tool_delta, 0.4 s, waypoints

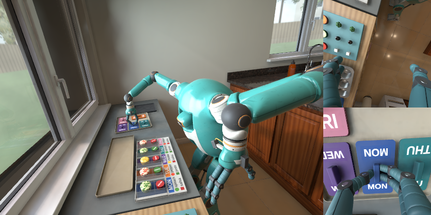R -303 575 1242, 2 100 0, 98 -2 22, 9, tips 0 -14 145, 12 12 146, -12 12 146. L 180 413 370, 1 100 -2, 92 -1 40, 126, tips 0 83 141, 12 -82 142, -12 -82 142. Base. Camera 604, -3 34 94, 100 9 0

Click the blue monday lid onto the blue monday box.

R497501459500500500491t500515493i500489496m500488495 L500500500t500500501i500499500m500499500 B500500500
